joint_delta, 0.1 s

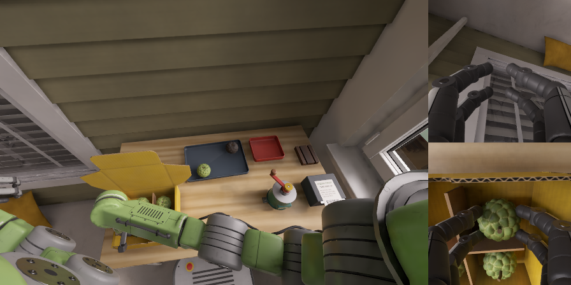R joints -66 3 60 27 34 -105 10, 277 252 49, 0 5 -100, 2 100 5, 40, tips 19 -28 147, 18 28 147, -18 29 147, -18 -29 147. L joints 57 13 43 65 62 -137 -74, 411 620 208, 27 9 -96, -30 96 0, 16, tips 18 15 146, 18 -16 146, -18 -16 147, -18 16 147. Torso joints 727. Base. Camera 103 -8 803, 56 -9 -82, -15 -99 0

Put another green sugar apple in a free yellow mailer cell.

R500499501501501500500502t500499500i500502500m500502500r500498500 L500500500500500500500501t500500500i500500500m500500500r500500500 B500500500
